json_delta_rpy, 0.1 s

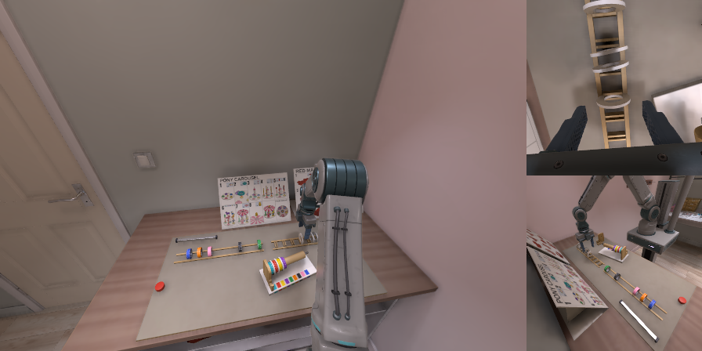R 562 -164 94, 0 0 -100, -100 2 1, 66. Base. Camera 13 133 739, 85 -16 -50, -18 -98 0

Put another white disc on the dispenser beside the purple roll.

{}
